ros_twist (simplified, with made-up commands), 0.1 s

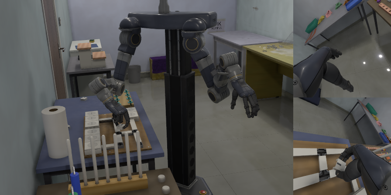R 427 -32 90, -1 0 -100, -13 99 0, 32, tips 15 23 124, 23 69 125, 6 70 126, -10 41 59, -21 41 53. L 268 538 215, 0 0 -100, -50 -87 0, 96, tips 15 12 123, 21 -106 124, 4 -106 125, -13 -107 122, -28 -104 102. Base. Camera 1607 1015 772, -76 -56 -33, -58 81 -6

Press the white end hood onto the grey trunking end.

right_twist: {linear: {x: 0.045, y: 0.218, z: -0.001}, angular: {x: 0.01, y: -0.02, z: 1.10}}
right_gripper: {position: 0.017}
right_thumb: {thumb_x: 0.000, thumb_y: 0.000, thumb_z: 0.000}
right_index: {index_x: 0.000, index_y: 0.000, index_z: 0.000}
right_middle: {middle_x: 0.000, middle_y: 0.000, middle_z: 0.000}
right_ring: {ring_x: 0.000, ring_y: 0.000, ring_z: 0.000}
right_little: {little_x: 0.000, little_y: 0.000, little_z: 0.000}
left_twist: {linear: {x: 0.002, y: 0.004, z: -0.002}, angular: {x: 0.00, y: 0.00, z: 0.00}}
left_gripper: {position: 0.096}
left_thumb: {thumb_x: 0.000, thumb_y: 0.000, thumb_z: 0.000}
left_index: {index_x: 0.000, index_y: 0.000, index_z: 0.000}
left_middle: {middle_x: 0.000, middle_y: 0.000, middle_z: 0.000}
left_ring: {ring_x: 0.000, ring_y: 0.000, ring_z: 0.000}
left_little: {little_x: 0.000, little_y: 0.000, little_z: 0.000}
cmd_vel: {linear: {x: 0.000, y: 0.000}, angular: {z: 0.00}}
